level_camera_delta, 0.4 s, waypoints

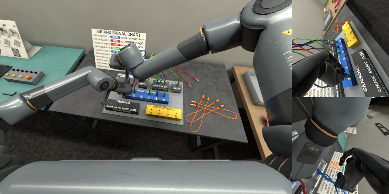R -123 435 466, 18 83 53, -94 0 33, 10, tips 17 28 108, 26 65 109, 6 44 75, -13 40 67. L -128 564 390, -21 92 34, -96 -13 -23, 3, tips 13 -37 123, 24 -55 125, 6 -58 126, -13 -49 121. Base. Head 0 57. Camera 715, 0 84 54, 100 0 0

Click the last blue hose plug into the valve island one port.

R496455478500500500501t500500500i500500500m500500499r500499501 L500500500500500500497t509463481i498524488m500516492r500502499 B500500500
